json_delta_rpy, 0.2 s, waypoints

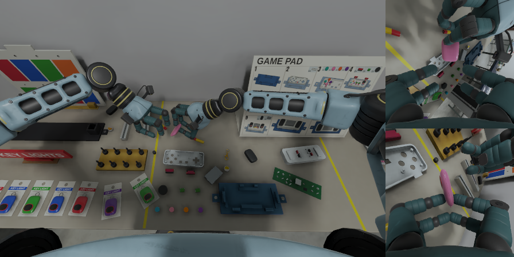R 459 59 841, 3 78 -63, 50 53 68, 7, tips 19 -12 108, 19 11 108, -19 6 108, -19 -6 108. L 402 93 885, -29 -64 -71, -29 -64 71, 38, tips 19 27 111, 19 -27 111, -19 -27 111, -19 27 111. Base. Head 0 56. Camera 125 1 1322, 56 0 -83, 0 -100 0

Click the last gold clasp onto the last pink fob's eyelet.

{"right": {"position": {"x": 1.0, "y": -3.8, "z": 10.4}, "rotation": {"roll": -2.1, "pitch": 0.1, "yaw": 0.3}, "grip": 0.00, "thumb": {"thumb_x": 0.0, "thumb_y": 3.6, "thumb_z": -2.1}, "index": {"index_x": 0.0, "index_y": -5.0, "index_z": -3.0}, "middle": {"middle_x": 0.0, "middle_y": -3.2, "middle_z": -2.3}, "ring": {"ring_x": 0.0, "ring_y": 3.1, "ring_z": -2.1}}, "left": {"position": {"x": -3.3, "y": 5.5, "z": 4.5}, "rotation": {"roll": -0.1, "pitch": 0.1, "yaw": 0.0}, "thumb": {"thumb_x": 0.0, "thumb_y": 0.3, "thumb_z": 0.4}, "index": {"index_x": 0.0, "index_y": -0.8, "index_z": 0.6}, "middle": {"middle_x": 0.0, "middle_y": -0.3, "middle_z": 0.1}, "ring": {"ring_x": 0.0, "ring_y": -0.3, "ring_z": 0.3}}, "head": {"pan": -0.1, "tilt": -0.1}}
